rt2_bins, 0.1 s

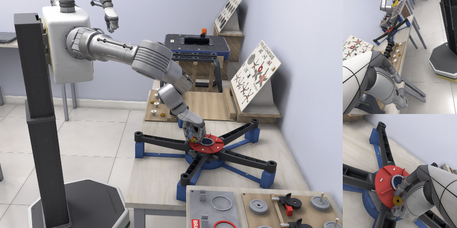R 464 -432 873, 0 -1 -100, 86 -51 0, 20, tips 15 32 135, 26 68 136, 7 66 136, -11 44 71. L 365 579 1092, 0 0 -100, -17 99 0, 4, tips 17 -36 122, 19 -66 124, 7 -47 80, -11 -43 71. Base. Camera -117 -1516 1620, 36 81 -46, 92 -38 4

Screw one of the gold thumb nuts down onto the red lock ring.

0 128 128 128 128 128 103 248 129 132 127 128 126 128 128 126 127 128 128 126 128 128 128 128 128 128 246 128 128 128 128 128 128 128 128 128 128 128 128 128 128 128
